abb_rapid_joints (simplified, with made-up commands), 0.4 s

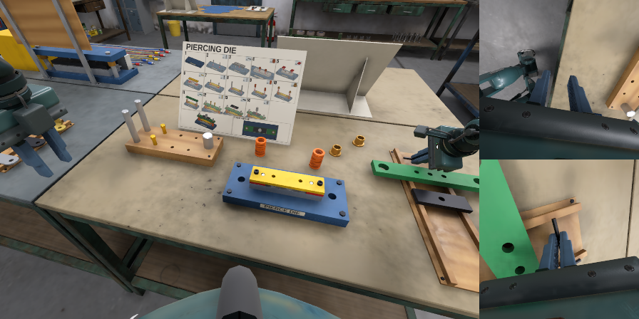R joints 89 63 -112 63 -83 39 102, 593 -539 31, 51 -5 -86, 84 -20 51, 5. L joints 102 71 -85 113 -80 104 -62, 391 330 212, -1 1 -100, 96 -27 -1, 30. Torso joints 366. Base. Head 0 43. Camera 112 0 479, 73 0 -68, 0 -100 0
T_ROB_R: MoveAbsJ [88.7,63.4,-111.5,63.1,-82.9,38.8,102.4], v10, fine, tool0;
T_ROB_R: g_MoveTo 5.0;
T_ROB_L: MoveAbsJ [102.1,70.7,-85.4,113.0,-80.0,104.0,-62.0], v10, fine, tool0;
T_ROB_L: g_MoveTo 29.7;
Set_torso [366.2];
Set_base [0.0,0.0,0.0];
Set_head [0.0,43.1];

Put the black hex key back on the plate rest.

T_ROB_R: MoveAbsJ [87.6,63.3,-111.4,62.8,-82.6,37.4,102.0], v20, fine, tool0;
T_ROB_R: g_MoveTo 0.3;
Set_base [0.1,0.0,0.0];
